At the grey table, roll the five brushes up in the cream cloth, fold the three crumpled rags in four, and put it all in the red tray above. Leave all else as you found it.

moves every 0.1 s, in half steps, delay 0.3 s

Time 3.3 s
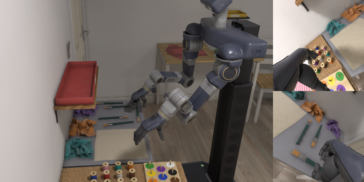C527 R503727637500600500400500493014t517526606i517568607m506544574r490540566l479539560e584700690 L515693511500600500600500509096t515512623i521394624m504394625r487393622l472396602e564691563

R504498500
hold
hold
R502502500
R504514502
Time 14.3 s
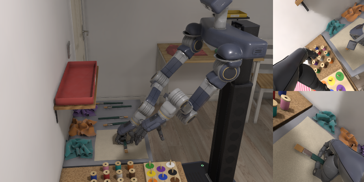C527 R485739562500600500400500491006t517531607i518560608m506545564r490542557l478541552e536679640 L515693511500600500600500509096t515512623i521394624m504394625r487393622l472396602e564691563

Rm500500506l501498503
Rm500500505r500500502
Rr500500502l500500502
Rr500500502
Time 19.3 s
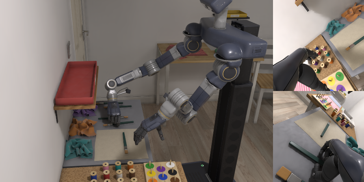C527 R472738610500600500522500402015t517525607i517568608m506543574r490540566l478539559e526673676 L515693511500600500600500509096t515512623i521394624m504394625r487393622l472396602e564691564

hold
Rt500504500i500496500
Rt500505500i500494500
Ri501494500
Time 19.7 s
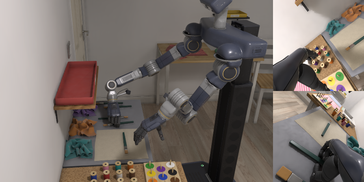C527 R472739610500600500522500402015t517525607i517568608m506543574r490540566l478539559e526673675 L515693511500600500600500509096t515512623i521394624m504394625r487393622l472396602e564691564

Ri501494499
Rt500502500i501494500
Rt500502500i500495500
Rt500503500i500495500
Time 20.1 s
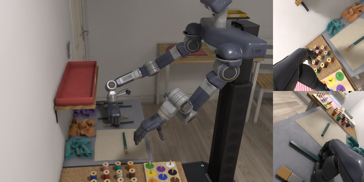C527 R472739610500600500522500402008t517530607i518562608m506543574r490540566l478539559e526673675 L515693511500600500600500509096t515512623i521394624m504394625r487393622l472396602e564691564

Rt500501498i500498498
Rt501502498i501497497m500500497r500500497l501500497
hold
R502500500t501504499i501495498m500500497r500500497
Rt500503499m500500497r500500497l500500498
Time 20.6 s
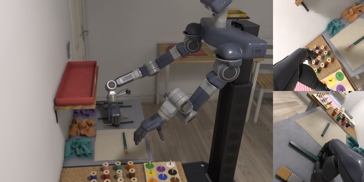C527 R472739610500600500522500402004t517531607i518558609m506543574r490540566l478539559e526673675 L515693511500600500600500509096t515512623i521394624m504394625r487393622l472396602e564691564

Rm500500497l500500498
Rm500500497r500500497l500501498
hold
Rm500500497r500501498l500501498
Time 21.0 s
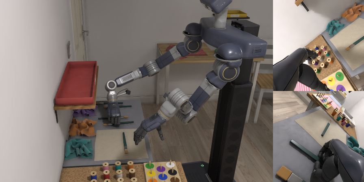C527 R472739610500600500522500402003t518532607i519558608m506544570r490540562l479539556e526673675 L515693511500600500600500509096t515512623i521394624m504394625r487393622l472396602e564691564

hold
hold
R502492500t499503498m500501499r500501499l500501499
R504484500
R502478502
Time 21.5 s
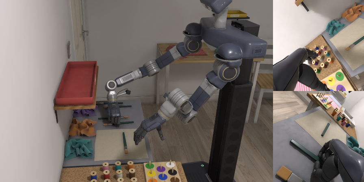C527 R472739610500600500522500402003t518532607i519558608m506544566r490541559l478541553e526673675 L515693511500600500600500509096t515512623i521394624m504394625r487393622l472396602e564691564

R502476500
R502474500
R504472500
R504472498500504500500
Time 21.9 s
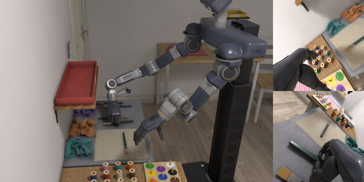C527 R472736611500600500522500402004t517533607i518558609m506544565r490541558l478541552e526673677 L515693511500600500600500509096t515512623i521394624m504394625r487393622l472396602e564691564

R505472494500508500500
R507480487500514500500
R512488481500522500500
R515494477500528500500
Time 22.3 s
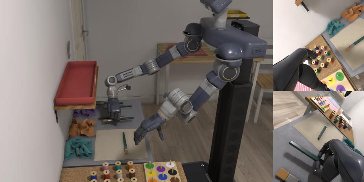C527 R472731610500600500520500402004t517533607i518558609m506544565r490541558l478541552e526672679 L515693511500600500600500509096t515512623i521394624m504394625r487393622l472396602e564691564

R515496473500532500500e513514511
R515498471500534500500e513512511
R517498472500534500500
R517498472500534500500
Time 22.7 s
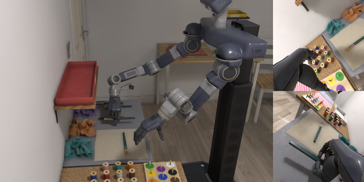C527 R474728606500600500502500400004t517533607i518558609m506544565r490541558l478541552e529675682 L515693511500600500600500509096t515512623i521394624m504394625r487393622l472396602e564691563

R517498472500534500500
R515498471500534502500
R515498469500534502500
R517498470500534500500
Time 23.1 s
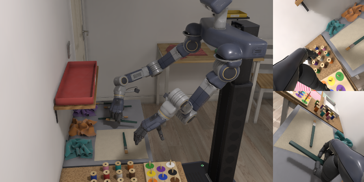C527 R477728600500600500479501402004t517533607i518558609m506544565r490541558l478541552e532678683 L515693511500600500600500509096t515512623i521394624m504394625r487393622l472396602e564691563

R517498472498534500500
R517498472500534500500
R517498472500534500500e502508478
R515498471500536500500
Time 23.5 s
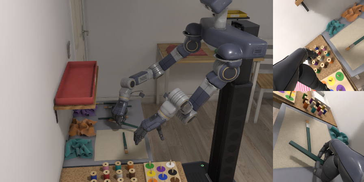C527 R481728593500600500452500412004t517533607i518558609m506544565r490541558l478541552e535682681 L515693511500600500600500509096t515512623i521394624m504394625r487393622l472396602e564691563

R515498471500536502500
R515498471500534502500
R517498472498534500500
R517498472498534500500
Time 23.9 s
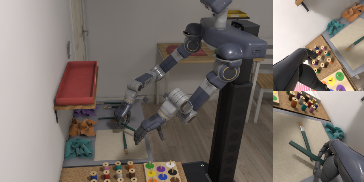C527 R483728587500600500433500426004t517533607i518558609m506544565r490541558l478541552e536684677 L515693511500600500600500509096t515512623i521394624m504394625r487393622l472396602e564691563

R515498471500534500500
R515498471500534500500
R515498471500534500500
R515498473500534500500e489488453
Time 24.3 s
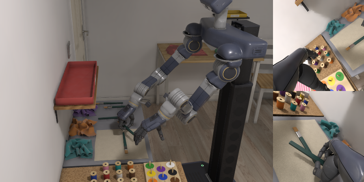C527 R487728580500600499414500448004t517533607i518558609m506544565r490541558l478541552e537686667 L515693511500600500600500509096t515512623i521394624m504394625r487393622l472396602e564691563

R517498474502534500500
R515500473502530502500
R513504475500526502500
R510512481500520500500
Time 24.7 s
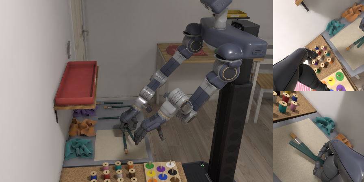C527 R490728574500600500405500469004t517533607i518558609m506544565r490541558l478541552e536685659 L515693511500600500600500509096t515512623i521394624m504394625r487393622l472396602e564691563

R507520487500512500500
R505522492
R503524494
R502522496500500500500t500502499i501494496r499501499
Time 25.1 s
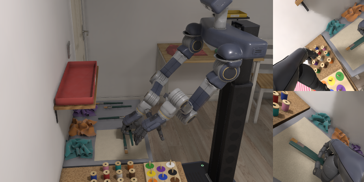C527 R492730569500600501401500490004t517533607i518558609m506544565r490541558l478541552e536683648 L515693511500600500600500509096t515512623i521394624m504394625r487393622l472396602e564691563

R502518498
R502516502
R502514502
R502510502
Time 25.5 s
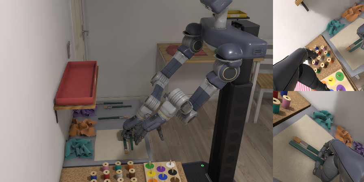C527 R493734567500600500400500491004t517533607i518558608m506544565r490542558l478541552e537683647 L515693511500600500600500509096t515512623i521394624m504394625r487393622l472396602e564691563

R502508500
R502504500
hold
hold
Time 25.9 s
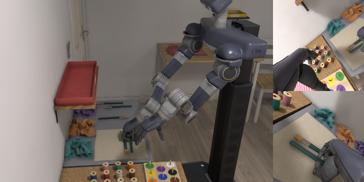C527 R493738567500600501400500491004t518533607i518558608m506544565r490542557l478542552e538684647 L515693511500600500600500509096t515512623i521394624m504394625r487393622l472396602e564691563

Rt500501499i501496498
Rt500501500i500499500
Rt500499500i500501500
Rt500497501i500503500
Rt500496500i500503500
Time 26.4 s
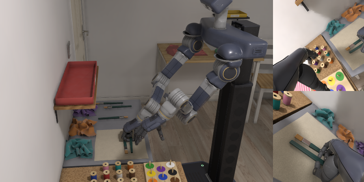C527 R493738567499600500400499491004t518533607i518558608m506544565r490542557l478542552e538684647 L515693511500600500600500509096t515512623i521394624m504394625r487393622l472396602e564691563

hold
Rt500500499i499502500
hold
hold
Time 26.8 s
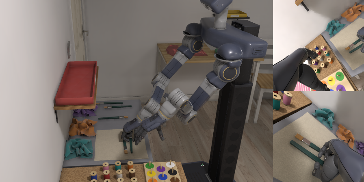C527 R493738567499600500400499491008t518530608i518561608m506544565r490542557l478542552e538684647 L515693511500600500600500509096t515512623i521394624m504394625r487393622l472396602e564691563

Ri500501500
hold
hold
R502486502t500498500i500504500m500500502r500500502l500500502
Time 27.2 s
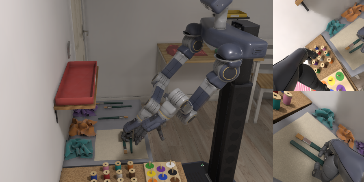C527 R493738567499600500400499491009t518530607i518563608m506544565r490542557l478542552e538684647 L515693511500600500600500509096t515512623i521394624m504394625r487393622l472396602e564691563

R502474502t499496500i499506499m500499505l501498503
R497470506500496500500t499497500i499504500m500499507r501497504l500499503
R496472514500492500500r501497504l501498503
R493478523498484500500m500500504r500498504l501498503
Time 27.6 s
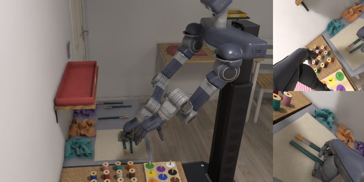C527 R493736567500600500400500491011t518528606i518565608m506544566r490542558l478541553e538684647 L515693511500600500600500509096t515512623i521394624m504394625r487393622l472396602e564691563

R488488533500476500500i500499500l501499503e495506548
R483492540500470500500r500500502e496506556
R483496546500468498500m500500501e501508561
R483498548500466498500r500501501l500500501
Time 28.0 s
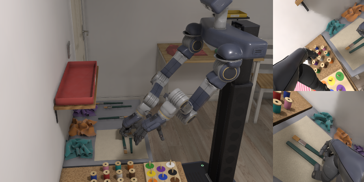C527 R491731571500600500402500479015t517526607i517568608m506543573r490539564l479538558e537685654 L515693511500600500600500509096t515512623i521394624m504394625r487393622l472396602e564691563

R483496546500464500500r500501501
R483496546500464500500r500501501
R481496548500466500500
R481496548500466500500
